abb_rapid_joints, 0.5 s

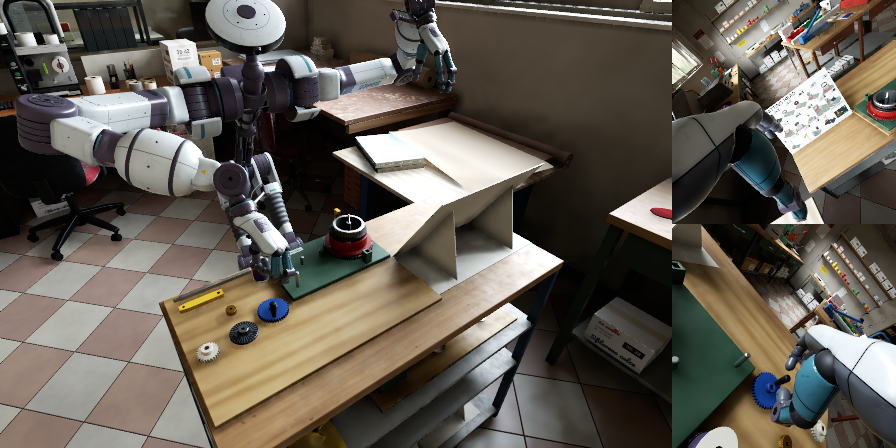R joints 140 53 -119 115 53 -52 56, 767 -216 100, 14 -16 -98, 94 33 8, 19, tips 24 30 133, 26 86 135, 9 54 93. L joints 123 95 -49 123 96 -95 30, 477 483 424, 0 0 -100, -100 0 0, 119, tips 21 14 152, 30 -130 154, 6 -130 154. Torso joints 397. Base. Camera 1467 -424 746, -72 41 -56, 49 87 0
T_ROB_R: MoveAbsJ [139.8,53.5,-119.1,115.0,52.6,-52.5,55.6], vmax, fine, tool0;
T_ROB_R: g_MoveTo 19.4;
T_ROB_R: Set_thumb [23.8,30.4,132.9];
T_ROB_R: Set_index [25.5,86.1,134.8];
T_ROB_R: Set_middle [8.8,54.3,92.7];
T_ROB_L: MoveAbsJ [123.4,94.6,-48.6,122.9,96.4,-95.0,29.6], vmax, fine, tool0;
T_ROB_L: g_MoveTo 119.0;
T_ROB_L: Set_thumb [21.5,13.6,151.9];
T_ROB_L: Set_index [29.9,-129.6,153.6];
T_ROB_L: Set_middle [5.8,-130.1,154.5];
Set_torso [396.7];
Set_base [0.0,0.0,0.0];

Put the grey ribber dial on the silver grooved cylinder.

T_ROB_R: MoveAbsJ [138.0,58.5,-120.7,98.9,81.0,-35.3,22.2], vmax, fine, tool0;
T_ROB_R: g_MoveTo 19.6;
T_ROB_R: Set_thumb [23.7,30.2,132.9];
T_ROB_R: Set_index [25.5,86.1,134.7];
T_ROB_R: Set_middle [8.8,54.3,92.8];
T_ROB_L: MoveAbsJ [123.5,94.6,-48.5,122.8,96.4,-95.1,29.5], vmax, fine, tool0;
Set_torso [395.8];
Set_base [0.1,0.0,0.0];
